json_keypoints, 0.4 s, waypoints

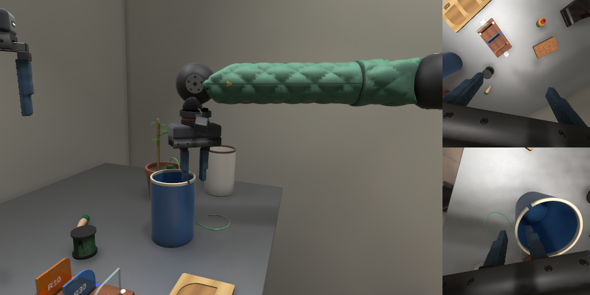R 845 39 145, 0 0 -100, 0 100 0, 32. L 739 390 312, 0 0 -100, 0 100 0, 110. Camera 273 258 357, 87 -44 -23, -44 -90 5
{"right": {"points": [844.9, 38.3, 264.6, 844.5, 12.6, 144.5, 844.7, 64.6, 144.7]}, "left": {"points": [739.2, 390.0, 432.4, 738.9, 455.0, 312.3, 738.9, 325.0, 312.4]}}

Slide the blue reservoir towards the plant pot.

{"right": {"points": [845.5, 39.0, 250.1, 845.2, 13.5, 130.0, 845.4, 65.5, 130.2]}, "left": {"points": [738.9, 389.8, 432.6, 738.8, 454.8, 312.6, 738.7, 324.8, 312.6]}}
